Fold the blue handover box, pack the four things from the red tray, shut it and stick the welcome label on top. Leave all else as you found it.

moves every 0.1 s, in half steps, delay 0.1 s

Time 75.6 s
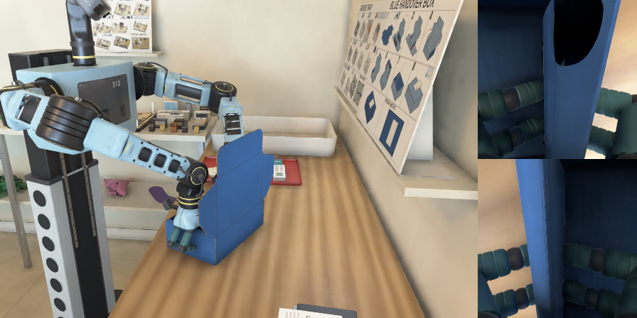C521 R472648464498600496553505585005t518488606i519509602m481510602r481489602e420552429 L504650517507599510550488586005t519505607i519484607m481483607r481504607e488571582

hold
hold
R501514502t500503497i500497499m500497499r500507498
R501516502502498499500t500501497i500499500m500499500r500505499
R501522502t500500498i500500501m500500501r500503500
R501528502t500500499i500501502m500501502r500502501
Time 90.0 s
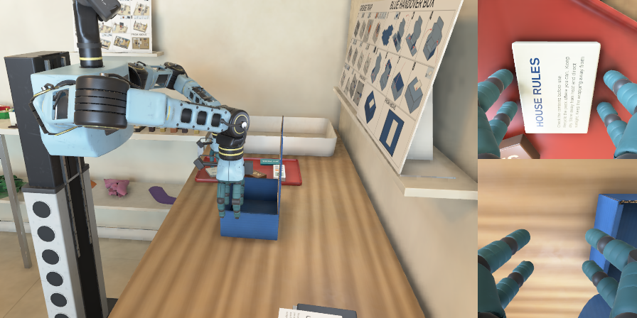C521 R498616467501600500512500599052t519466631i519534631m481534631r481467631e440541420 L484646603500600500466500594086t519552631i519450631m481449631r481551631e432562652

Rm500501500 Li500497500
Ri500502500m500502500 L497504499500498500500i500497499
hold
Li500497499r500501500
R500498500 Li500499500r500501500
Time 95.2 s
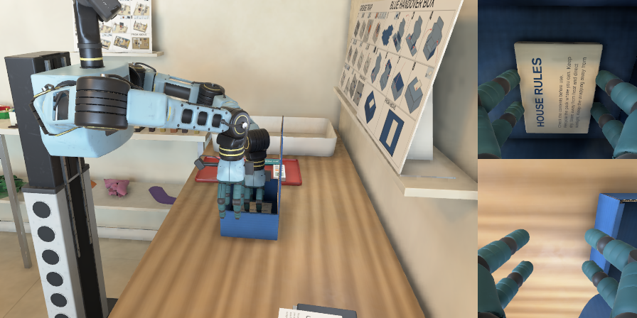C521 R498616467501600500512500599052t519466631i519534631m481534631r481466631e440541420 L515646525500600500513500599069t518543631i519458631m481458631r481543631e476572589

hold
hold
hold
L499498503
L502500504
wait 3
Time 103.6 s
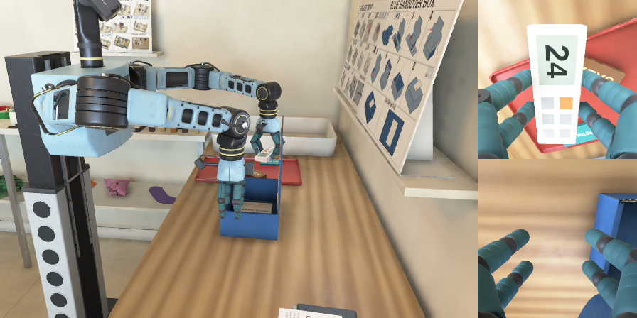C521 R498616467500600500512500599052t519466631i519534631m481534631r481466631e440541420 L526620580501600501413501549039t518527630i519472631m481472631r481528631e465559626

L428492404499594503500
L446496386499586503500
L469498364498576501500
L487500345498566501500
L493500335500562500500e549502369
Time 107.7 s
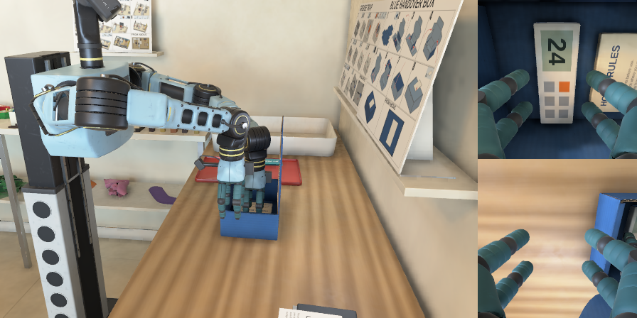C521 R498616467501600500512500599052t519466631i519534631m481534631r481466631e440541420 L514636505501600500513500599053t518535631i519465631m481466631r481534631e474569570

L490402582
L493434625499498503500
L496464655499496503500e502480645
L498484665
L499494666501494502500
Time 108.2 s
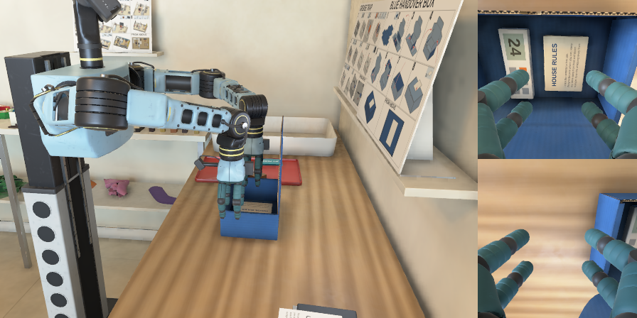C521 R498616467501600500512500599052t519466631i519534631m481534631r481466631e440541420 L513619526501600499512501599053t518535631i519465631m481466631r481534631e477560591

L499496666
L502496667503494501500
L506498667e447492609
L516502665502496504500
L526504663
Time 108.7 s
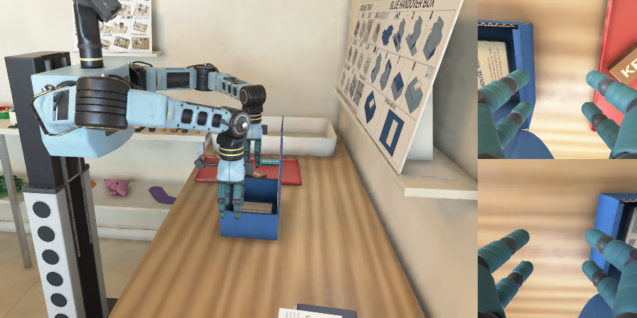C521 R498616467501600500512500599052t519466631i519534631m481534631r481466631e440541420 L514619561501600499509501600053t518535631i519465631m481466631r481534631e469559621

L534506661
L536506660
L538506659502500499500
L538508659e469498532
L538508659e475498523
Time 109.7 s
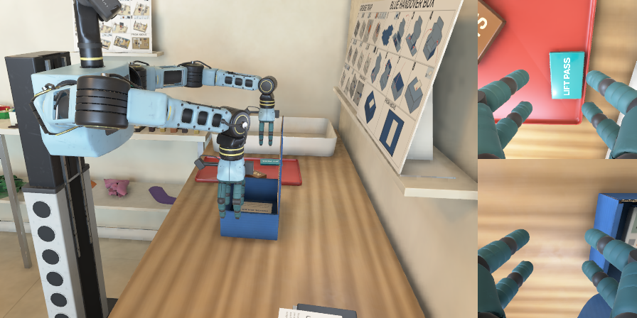C521 R498616467501600500512500599052t519466631i519534631m481534631r481466631e440541420 L530622628499600499508502600053t518535631i519465631m481466631r481534631e454559639

hold
hold
hold
hold
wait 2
L498498496
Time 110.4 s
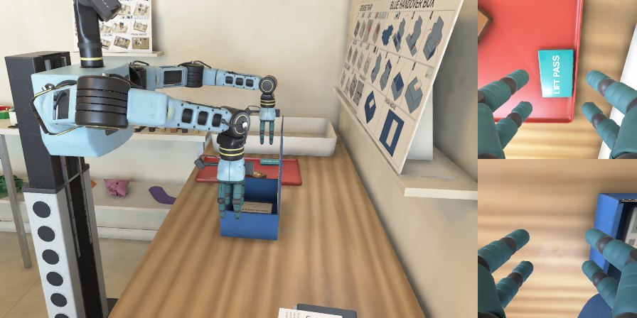C521 R498616467501600500512500599052t519466631i519534631m481534631r481466631e440541420 L531622630500600500508500600053t518535631i519465631m481466631r481534631e454559639

hold
L498498496
hold
hold
L506526490489498501500t500508501i500492500m500491500r500509500
L516552483478496501500
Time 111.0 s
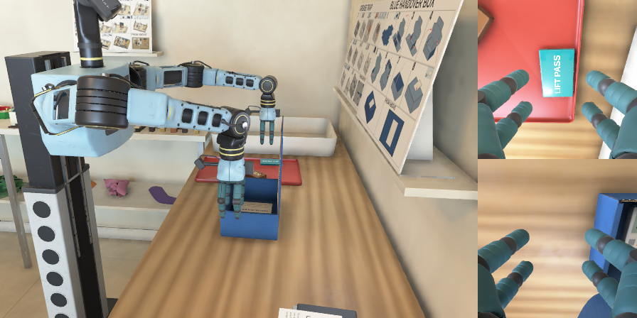C521 R498616467501600500512500599052t519466631i519534631m481534631r481466631e440541420 L531622629500600499508500600053t518535631i519465631m481465631r481534631e454559639

L523574478472496502500t500507500
L525578477471496500500i500496500
L517568481478496499500
L511552486486498498500
L504538494493498499500
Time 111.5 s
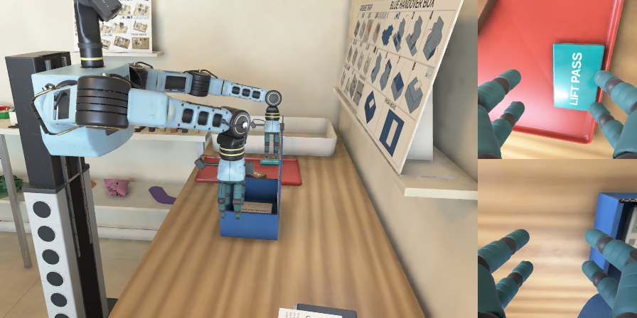C521 R498616467501600500512500599052t519466631i519534631m481534631r481466631e440541420 L535637625498598481505519598069t518543631i519457631m481457631r481543631e460566632

L500528496
L497518488
L496508482
L496506473
L495506471
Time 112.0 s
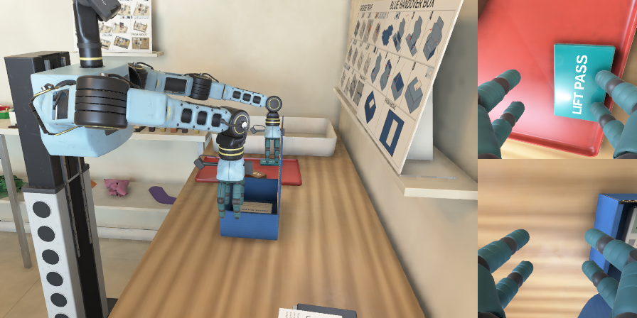C521 R498616467501600500512500599052t519466631i519534631m481534631r481466631e440541420 L536641623499598480504520598070t518544631i519457631m481457631r481544631e462569629

L496506469t500499501
L495504471
Lt500498501
hold
L497494499502500499500t500496501
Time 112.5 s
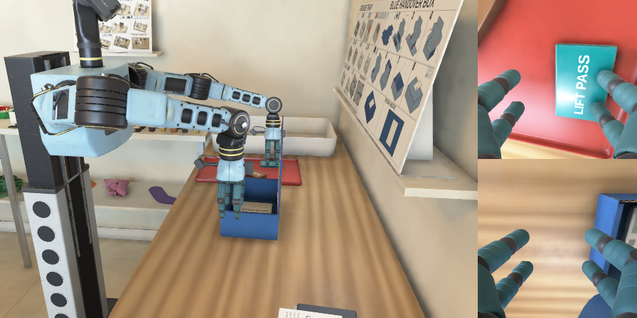C521 R498616467501600500512500599052t519466631i519534631m481534631r481466631e440541421 L536641618499598481504520598072t518545631i519457631m481457631r481543631e462569629

L496482506508500498500
L499474521523500498500
L498470529537500498500t500500499e502470504
L499478525532500498500t500501499
hold
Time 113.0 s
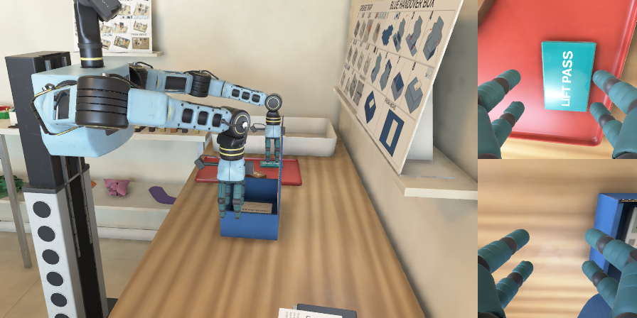C521 R498616467501600500512500599052t519466631i519534631m481534631r481466631e440541420 L536638622500600495505505600068t518542631i519457631m481457631r481543631e461566631

Lt500501500
hold
hold
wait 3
L496498500
hold
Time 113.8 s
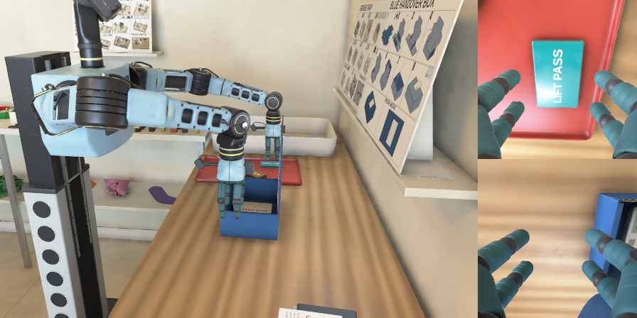C521 R498616467501600500512500599052t519466631i519534631m481534631r481466631e440541420 L536637623500600500505500600070t518543631i519457631m481457631r481543631e461565631

hold
hold
L496504497
L496508497
L497512499
L496514500
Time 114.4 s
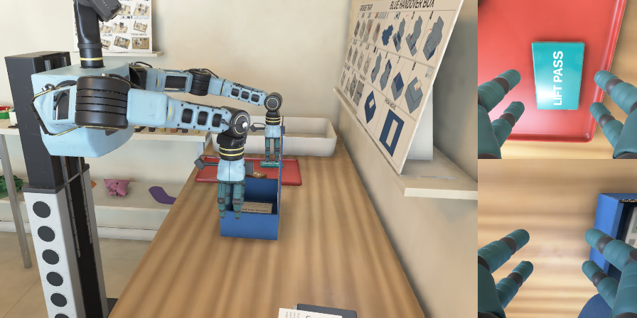C521 R498616467501600500512500599052t519466631i519534631m481534631r481466631e440541420 L536638623500600500505500600070t518543631i519457631m481457631r481543631e461565631

L496524500
L496536500
L497538499
L497532499
L497520499
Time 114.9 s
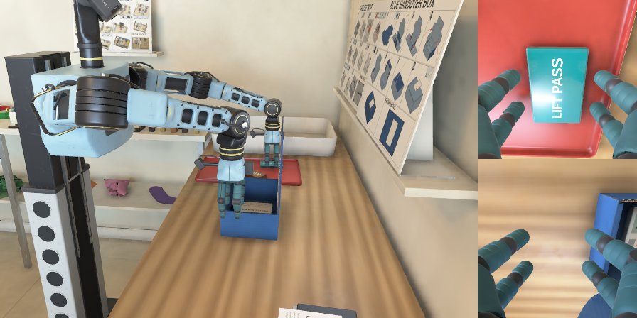C521 R498616467501600500512500599052t519466631i519534631m481534631r481466631e440541420 L535644623500600500505500600070t518543631i519457631m481457631r481543631e462567630

L497508499
hold
hold
Lt500495500i500505500m500505500r500495500
hold
Lr500495500
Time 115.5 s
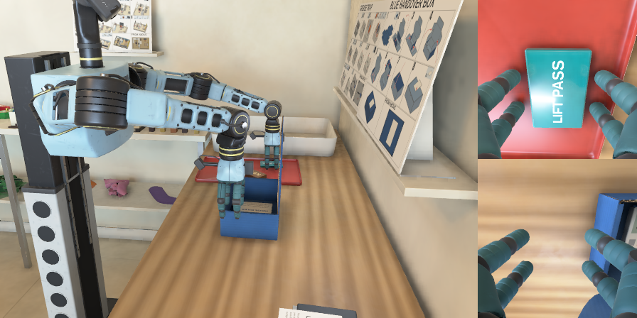C521 R498616467501600500512500599052t519466631i519534631m481534631r481466631e440541420 L536645623500600500505500600068t518542631i519458631m481458631r481542631e462568629

Lt500495500i500505500m500505500r500495500
Lt500495500i500505500m500505500r500495500
Lt500495500i500505500m500505500r500495500
Lt500495500i500505500m500505500r500495500
Lt500495500i500505500m500505500r500495500
Lt500495500i500505500m500505500r500495500
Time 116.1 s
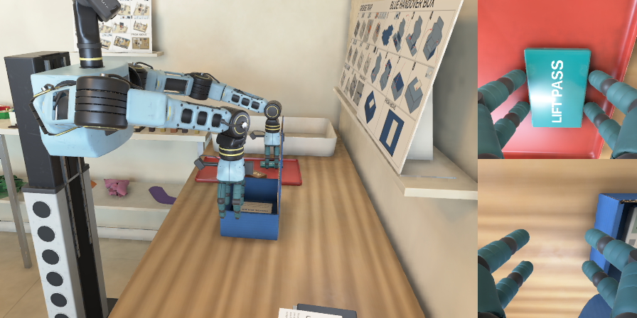C521 R498616467501600500512500599052t519466631i519534631m481534631r481466631e440541421 L536645623500600500505500600059t518537631i519462631m481463631r481536631e462568629

Lt500499500i500501500m500501500r500499500
Lt500497500i500506500m500506500r500494500
Lt500493499i500511498m500511498r500489498
L498502501t500491499i500515498m500515498r500485498
L498490501t500491499
L497470499
L493424490
L488384475
L475372448e488448526
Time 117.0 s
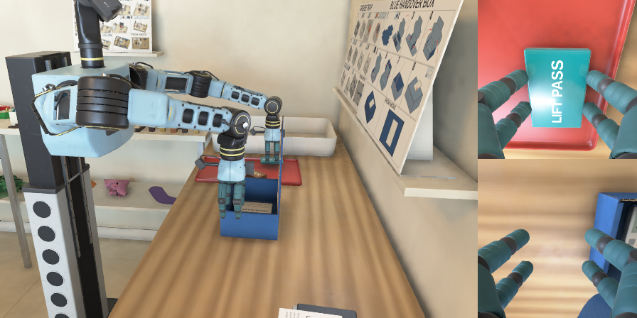C521 R498616467500600500512500599052t519466631i519534631m481534631r481466631e440541420 L535639622500600500505500600053t518534631i519465631m481465631r481534631e461567631

L466386419
L455424386
L449458363
L443480350
L441488347
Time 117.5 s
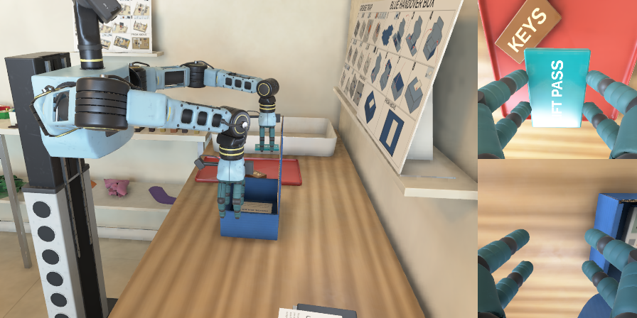C521 R498616467501600500512500599052t519466631i519534631m481534631r481466631e440541420 L528620601501600500505500600053t518534631i519465631m481465631r481534631e458559635

L438492346e533498462
L440492345e540492453
L445494342499502503500
L456496342499504503500
L472498338498508501500
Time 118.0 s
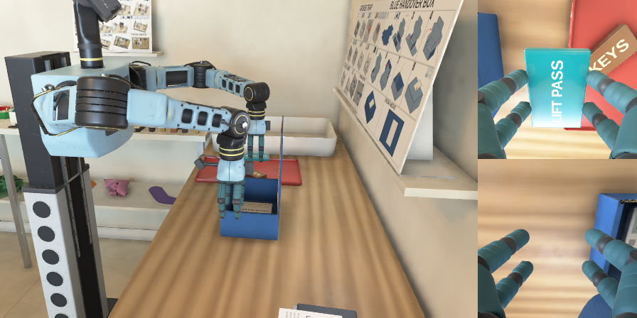C521 R498616467500600500512500599052t519466631i519534631m481534631r481466631e440541420 L516619569500600501505499600053t518534631i519465631m481465631r481534631e464558628

L488500338498512501500
L498510337498514501500
L502524344e538514365
L501556371497506499500e525524380
L499588405
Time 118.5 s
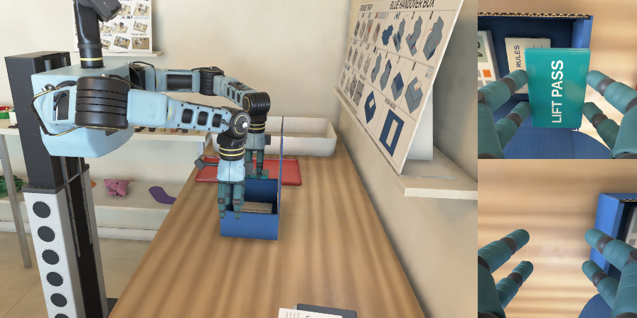C521 R498616467501600500512500599052t519466631i519534631m481534631r481466631e440541420 L515620538499600501512499599053t518534631i519465631m481465631r481534631e476560603

L499608447
L501606478
L498582496
L498556501
L499528503
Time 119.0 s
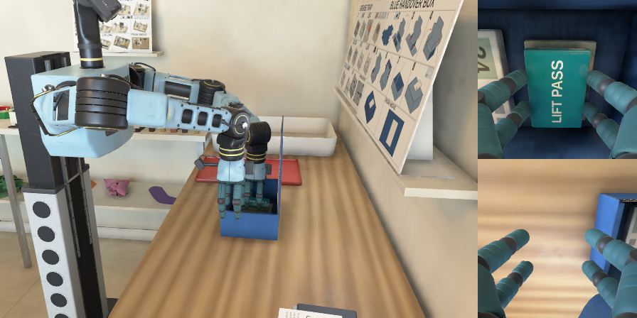C521 R498616467501600500512500599052t519466631i519534631m481534631r481466631e440541420 L515641525499600500513500599053t518534631i519465631m481465631r481534631e476569589

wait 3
Lt500494500i500510499m500510499r500490499
Lt500498500i500503500m500503500r500497500
Lt500501500i500499500m500499500r500501500
Lt500503500i500497500m500497500r500503500
Lt500505500i500495500m500495500r500505500
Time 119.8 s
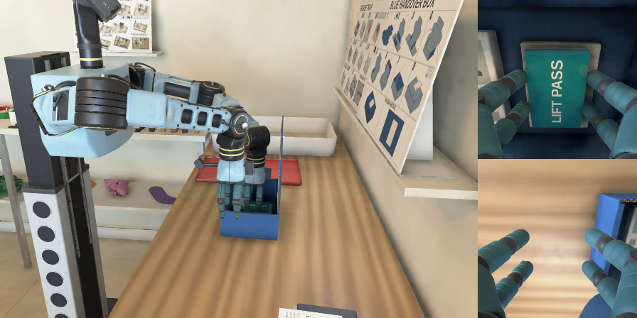C521 R498616467501600500512500599052t519466631i519534631m481534631r481466631e440541420 L515644525500600500513500599056t518535631i519463631m481463631r481535631e476571589

Lr500505500
Li500497500m500498500
L496500502t500502500i500499500m500499500r500503500
L496492502
L496462502
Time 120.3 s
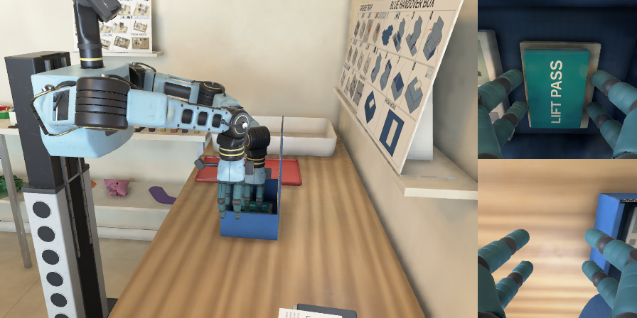C521 R498616467501600500512500599052t519466631i519534631m481534631r481466631e440541420 L515644525500600500513500599064t518540631i519460631m481460631r481540631e476571589

L497424504
L496392515e505448529
L493380537500504500500e503438545
L491398579500518500500
L491428617501536502500
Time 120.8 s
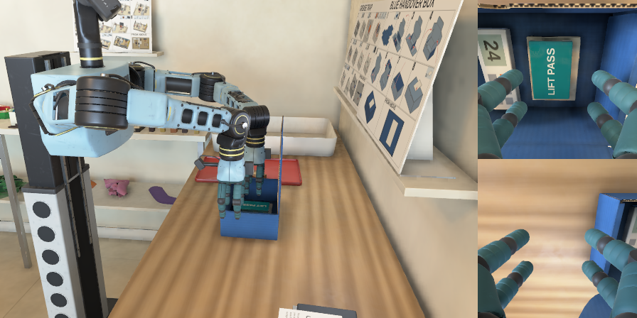C521 R498616467501600500512500599052t519466631i519534631m481534631r481466631e440540420 L514626529501600499514500599065t518540631i519460631m481460631r481540631e477563594

L492460643501558502500
L494480651501576502500
L494492656503580501500e449494612
L493500658503572501500e443492604
L492506661503550501500e434492600
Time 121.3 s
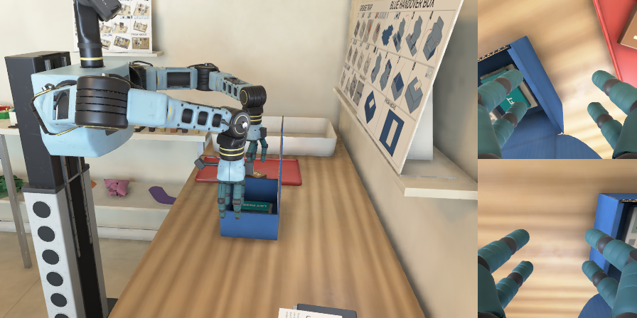C521 R498616467501600500512500599052t519466631i519534631m481534631r481466631e440541420 L513619558501600499557500582065t518541631i519460631m481460631r481540631e470559619

L489512664501530502500
L488514667501516502500
L489516660501510502500
L491510613503506501500
L494504558
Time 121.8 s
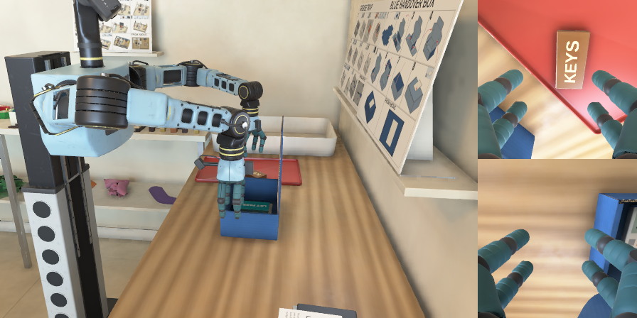C521 R498616467501600500512500599052t519466631i519534631m481534631r481466631e440541420 L512621593500600499572501570065t518541631i519460631m481460631r481540631e453558639

hold
hold
hold
hold
hold
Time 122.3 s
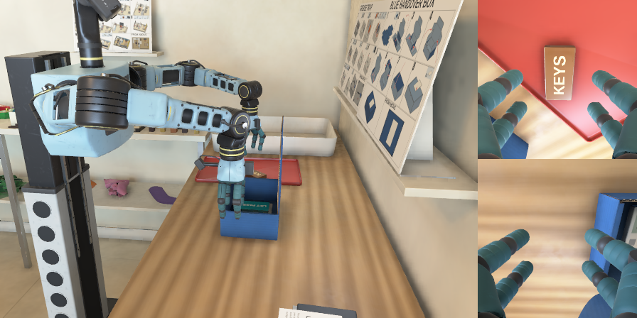C521 R498616467500600500512500599052t519466631i519534631m481534631r481466631e440541421 L512622597500600500572500569065t518541631i519460631m481460631r481540631e450558642

L498500501
hold
hold
L498498501
L498498501
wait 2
L504524494t500499500i500501500m500501500r500499500
L509550487t500495500i500507500m500506500r500493500
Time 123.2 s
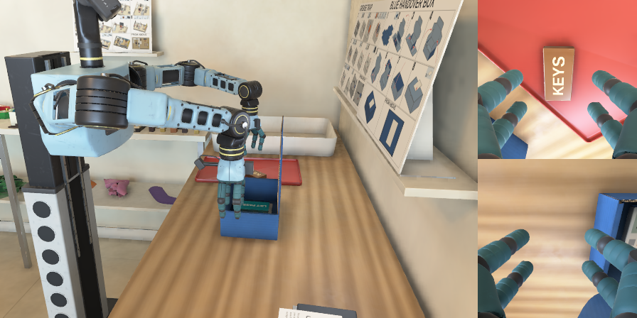C521 R498616467501600500512500599052t519466631i519534631m481534631r481466631e440541421 L512622597500600500572500569065t518541631i519460631m481460631r481540631e450558642

L513572481500502500500t500499500i500501500m500501500r500499500
L515576480
L510576484i500498500r500502500
L505574491e519522480
L498564496e510514489
